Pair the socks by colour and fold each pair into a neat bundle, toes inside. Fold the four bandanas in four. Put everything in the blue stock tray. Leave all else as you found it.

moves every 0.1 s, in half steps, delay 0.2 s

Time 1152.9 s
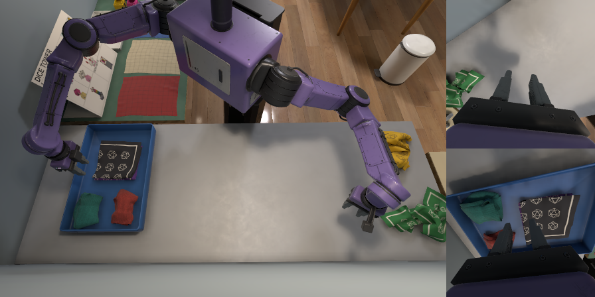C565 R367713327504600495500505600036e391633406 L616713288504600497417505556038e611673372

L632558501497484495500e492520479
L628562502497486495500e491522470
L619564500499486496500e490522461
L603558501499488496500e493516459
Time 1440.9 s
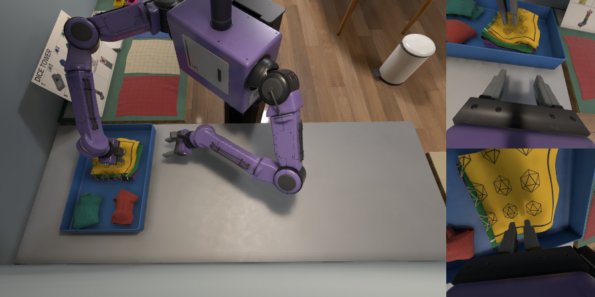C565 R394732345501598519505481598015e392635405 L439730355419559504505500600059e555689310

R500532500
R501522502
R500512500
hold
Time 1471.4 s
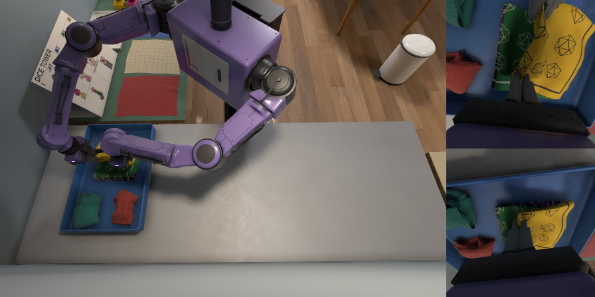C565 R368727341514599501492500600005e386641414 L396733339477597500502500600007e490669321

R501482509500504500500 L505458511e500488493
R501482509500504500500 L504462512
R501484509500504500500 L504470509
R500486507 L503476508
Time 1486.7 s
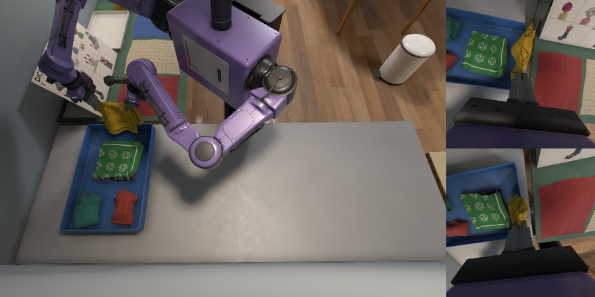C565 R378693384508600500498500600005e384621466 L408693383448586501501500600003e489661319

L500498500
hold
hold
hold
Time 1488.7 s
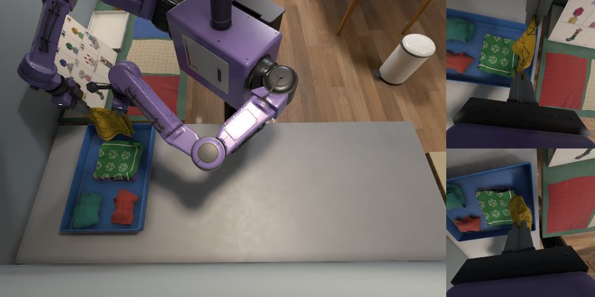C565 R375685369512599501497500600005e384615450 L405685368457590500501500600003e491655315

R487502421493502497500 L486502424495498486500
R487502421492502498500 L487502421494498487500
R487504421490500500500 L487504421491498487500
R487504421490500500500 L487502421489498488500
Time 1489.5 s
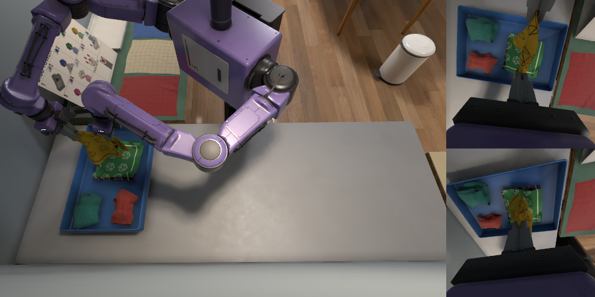C565 R370686344515599493498507600005e386618427 L400686343471595493501508600003e492648313

R491508421487502502500 L491508421488498496500
R489510420485502503500 L491510421486498497500
R491512421484502501500 L490512422485498496500
R490514422484502501500 L490514422483498497500
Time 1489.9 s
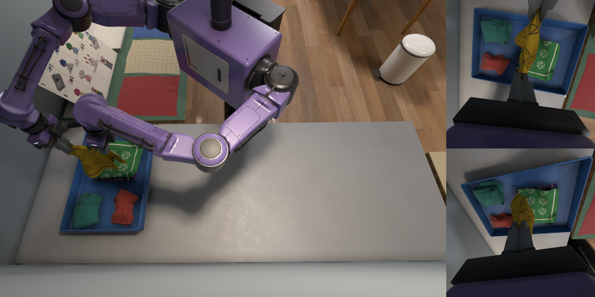C565 R368687331514598486499514599005e388622417 L398687330474596487500514599003e492646313

R491516424484502501500 L492516425483496497500
R491516428484502501500 L493516430484498499500
R494514439485500503500 L495514440487498499500
R495512455488500504500 L497510453490498500500
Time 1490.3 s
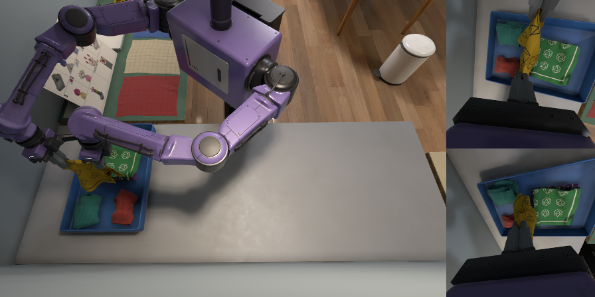C565 R367690318514597478500522598005e392627407 L397690317476594478499523597003e492645313

R496506473e509512484 L498506472493498500500e502510499
Re501512494
R498500497497502499500
hold
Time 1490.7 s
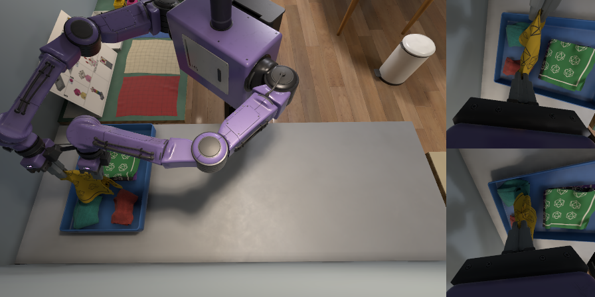C565 R367691312513596474499527596005e394631403 L396691311476593473498527596003e492646313

hold
hold
hold
hold
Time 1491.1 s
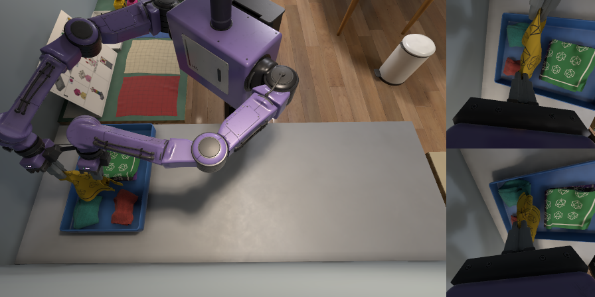C565 R366691312513595473500527596005e394631404 L396691311476593473498527596003e492646313

hold
hold
L502500499
hold
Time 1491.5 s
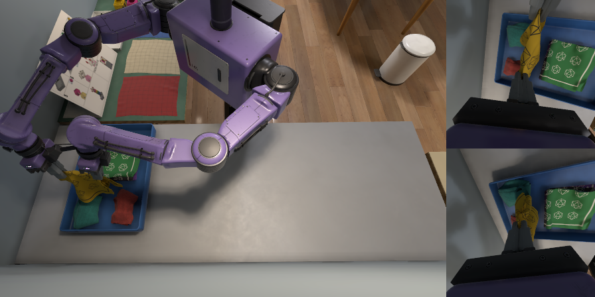C565 R366691312513595473500527596005e394631404 L396691311476593473498527596003e492646313

hold
hold
hold
hold
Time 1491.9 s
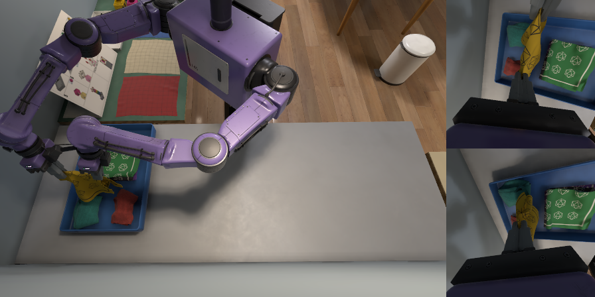C565 R366691312513595473500527596005e394631404 L396691311476593473498527596003e492646313

hold
hold
hold
hold
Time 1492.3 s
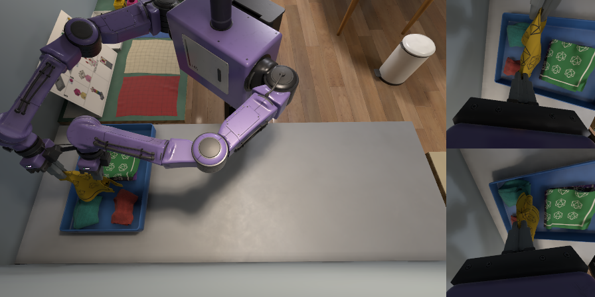C565 R366691312513595473500527596005e394631404 L396691311476593473498527596003e492646313

hold
hold
hold
hold
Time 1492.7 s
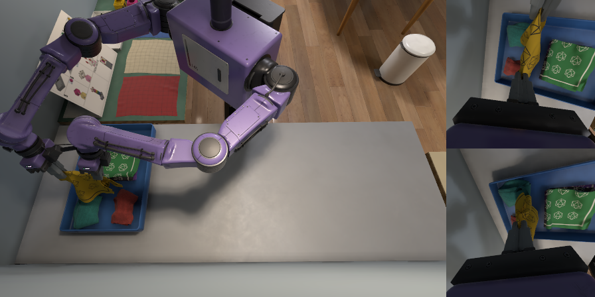C565 R366691312513595473500527596005e394631404 L396691311476593473498527596003e492646313

hold
hold
hold
hold
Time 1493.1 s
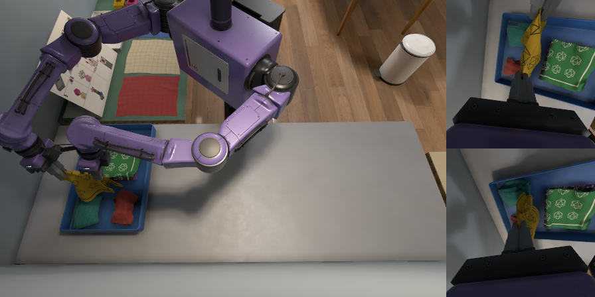C565 R366691312513595473500527596005e394631404 L396691311476593473498527596003e492646313

hold
hold
hold
hold
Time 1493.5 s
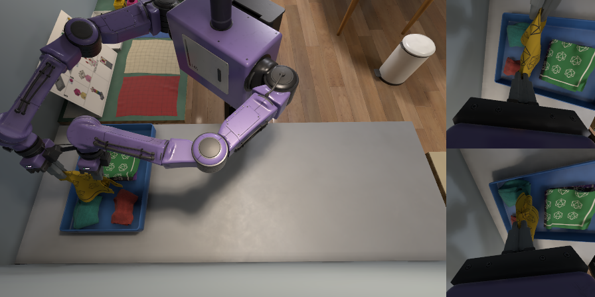C565 R366691312513595473500527596005e394631404 L396691311476593473498527596003e492646313

hold
hold
hold
hold
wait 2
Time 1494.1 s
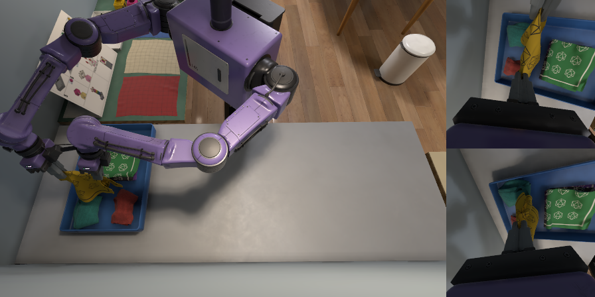C565 R366691312513595473500527596005e394631404 L396691311476593473498527596003e492646313

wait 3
R501494502502500503500 L499498503505502504500
R502490503505502507500 L499498503512504506500
R505484504507502510500 L501500504520506511500
R508480504509504513500 L501500504524508513500
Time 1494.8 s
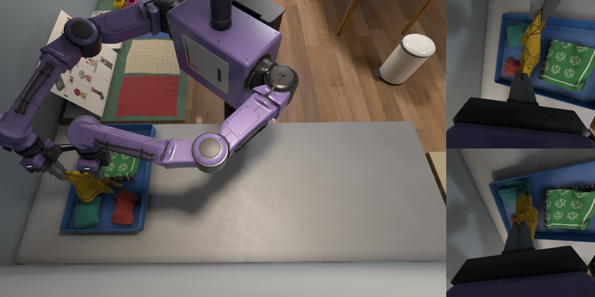C565 R366691313512596474500527596005e394631404 L396691311475594475498525597003e493647312

R507476507510504518500 L501502509529510517500
R507474510512506521500 L500500510528510519500
R506472513512506524500 L501502512526510523500
R506472513512506524500 L501500512523508526500
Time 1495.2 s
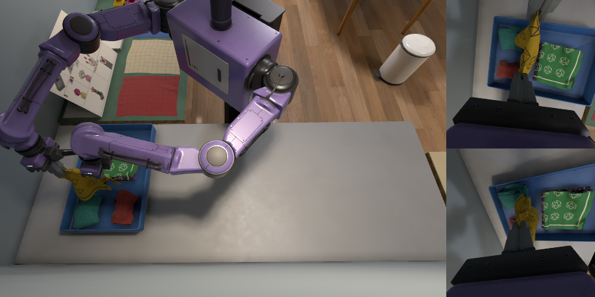C565 R367687314502598479500521598005e395626404 L396691313466594490502511599003e497651309

R505474514513504525500 L501500512517506527500
R505474514511504526500 L497500514511504529500
R501474516511504526500 L494504516506502530500
R501472519509504528500 L491506518503500532500
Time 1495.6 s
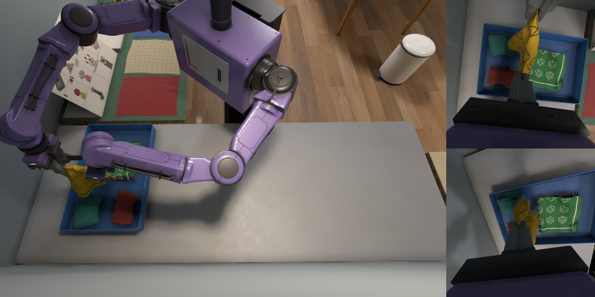C565 R368683316488598485500515599005e398619404 L396691314452588502505501600003e504659305

R501472519511504529500 L488508521502500535500
R502474520511502529500 L484508523502500538500
R501476519512502531500 L483510521502500538500
R503478518509502530500 L482510520502500538500
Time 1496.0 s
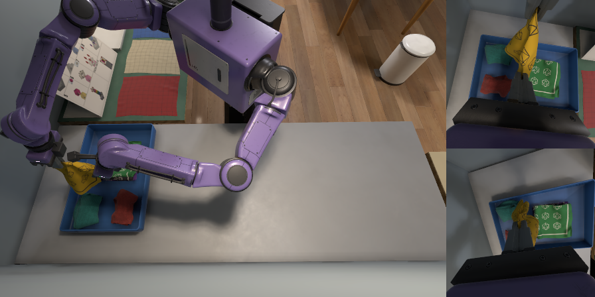C565 R368679319472596491500509600005e401613405 L394692318437577503505500600003e510667304

R501482516509504530500 L481510518503500537500
R500484514507504531500 L479512515503500537500
R501486512506502530500e524478493 L477512513503500537500
R501488512506502530500e523482491 L476514512501500536500
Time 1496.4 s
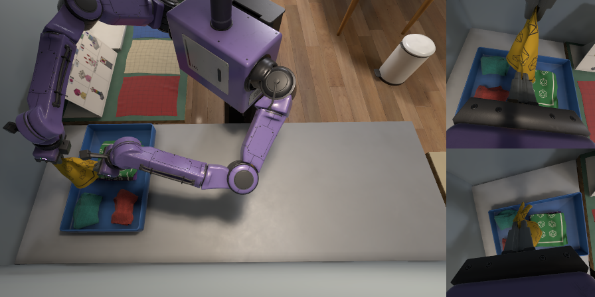C565 R368676321456590496500504600005e405607404 L391694321422563504505500600003e515676306

R501490509505502528500 L476514512501500536500
R501492509507502527500 L476514512501500533500
R500494507504502524500 L480514506502500528500
R501496504503502518500 L485510506500500522500
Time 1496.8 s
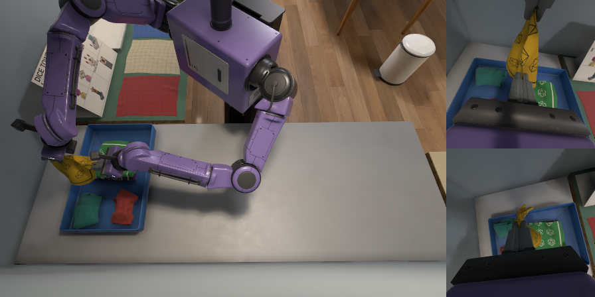C565 R368674323442582499501501600005e409604403 L387696322412546504505500600003e518685310

R499498503502502510500 L491506501
Le502516513
R500498500501500502500
hold
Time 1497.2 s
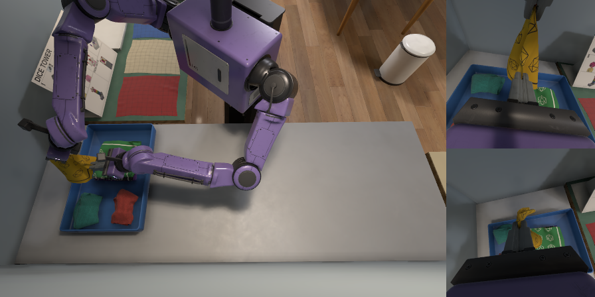C565 R369674323436577501502500600005e412603402 L385698323408538505505500600003e519689313

L500500500
R501500502
hold
hold
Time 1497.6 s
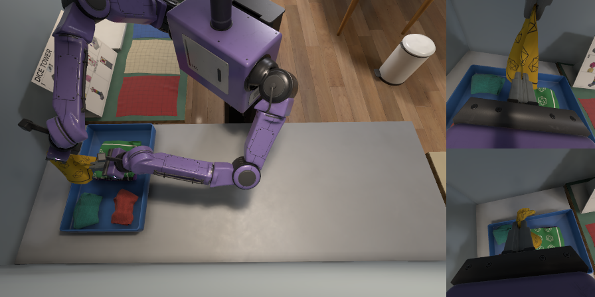C565 R369673323436577501501500600005e412603402 L385698323408538504505500600003e519690314

hold
hold
hold
hold
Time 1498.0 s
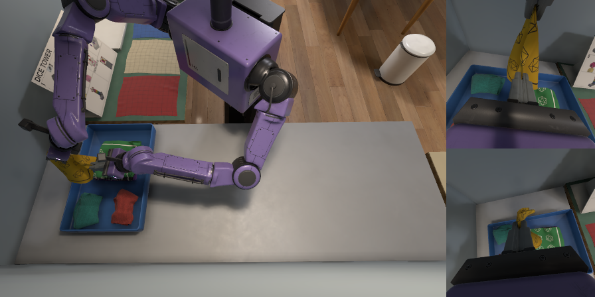C565 R369674324436577501501500600005e412603402 L385698323408538504505500600003e519690314

hold
L500500500500500500509
hold
L498500501
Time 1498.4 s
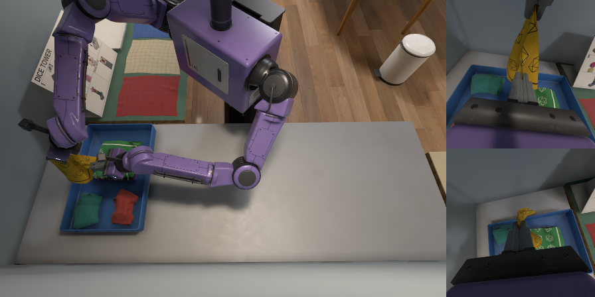C565 R369674324436577501501500600005e412603402 L385698323408538505505500600012e519690314

hold
L498498501500500500520
hold
L498498501500500500516
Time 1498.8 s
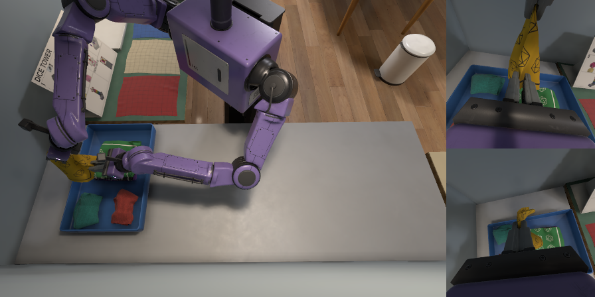C565 R369674324436577501501500600005e412603402 L385698323408538505505500600032e518690314

L493496500
L488494501500500500507
L484492501
L484492501
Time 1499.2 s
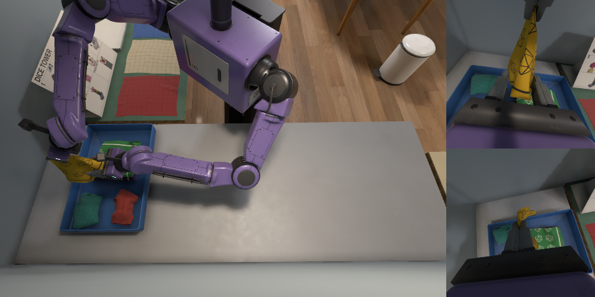C565 R369674324436577501501500600005e412603402 L384697323408538505505500600055e517690314

L486494500
hold
hold
hold
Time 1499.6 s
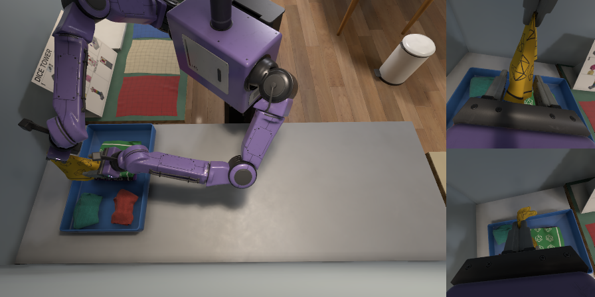C565 R369674324436577501501500600005e412603402 L381696323408538505505500600055e515689315

hold
hold
hold
hold
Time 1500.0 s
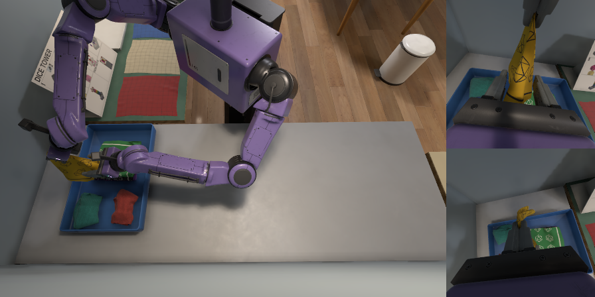C565 R369674324436577501501500600005e412603402 L381696323408538505505500600055e515688315

hold
hold
hold
hold
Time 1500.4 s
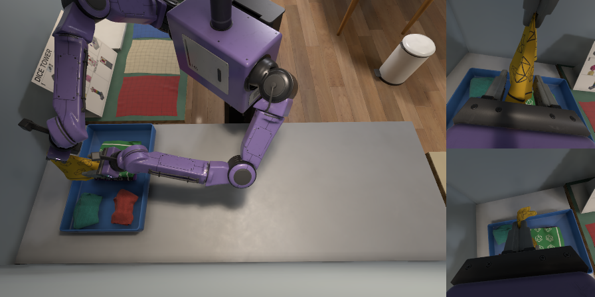C565 R369674324436577501501500600005e412603402 L381696323408538505505500600055e515688315

hold
hold
hold
hold
hold
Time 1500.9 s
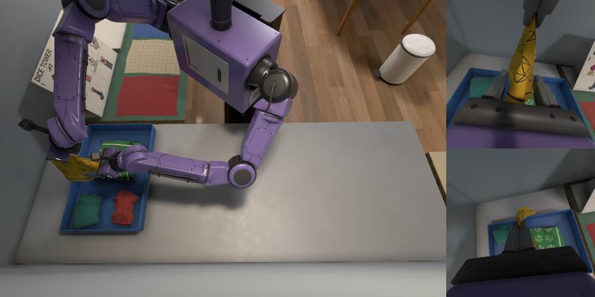C565 R369674324436577501501500600005e412603402 L381696323408538505505500600055e515688315

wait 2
L506496501
L512492499500500500495
L519488499
L523486498501500502493
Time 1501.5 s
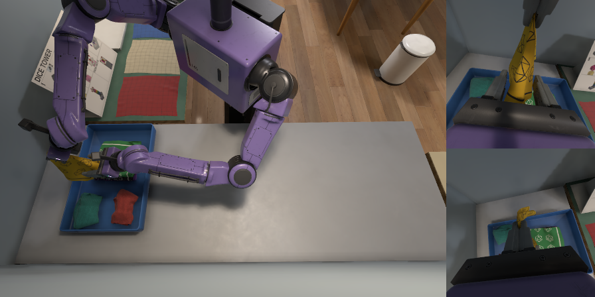C565 R369674324436577501501500600005e412603402 L382696323408538504505500600051e516688314

L519486499
L513490498
L507494500
hold
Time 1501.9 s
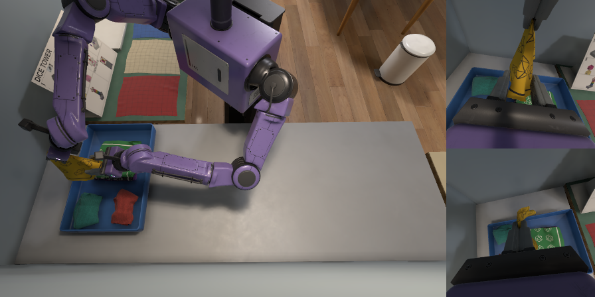C565 R369674324436577501501500600005e412603402 L385694323407537504505500600044e518689313

hold
L500500500500500500490
hold
hold
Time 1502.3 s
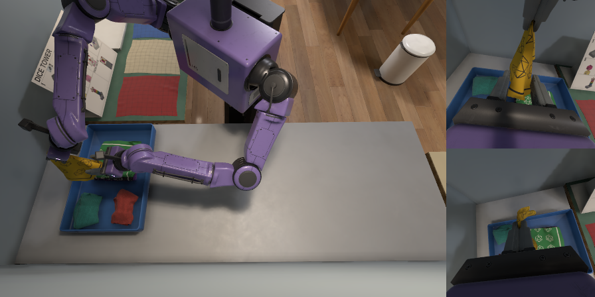C565 R369674324436577501501500600005e412603402 L386693323407537505505500600039e519689313

hold
L500500500500500500489
hold
L500500500500500500490
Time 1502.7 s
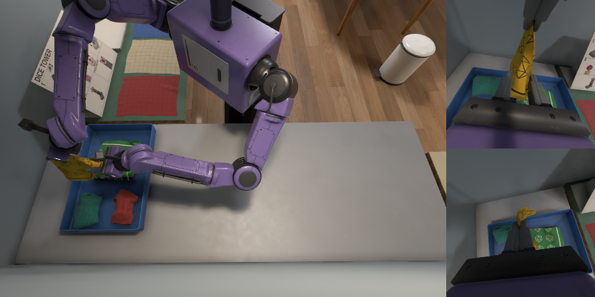C565 R369674324436577501501500600005e412603402 L385694323407537505505500600023e519688313

hold
L501500502500500500493
hold
hold
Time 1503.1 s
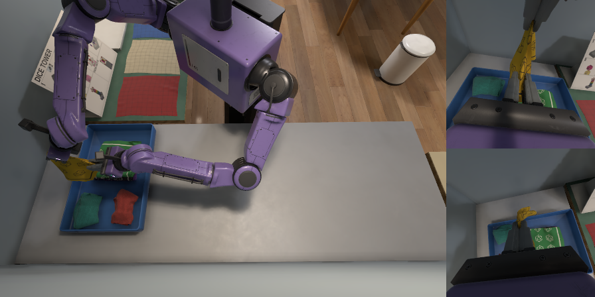C565 R369674324436577501501500600005e412603402 L385694323407537505505500600007e519688313

hold
hold
hold
hold
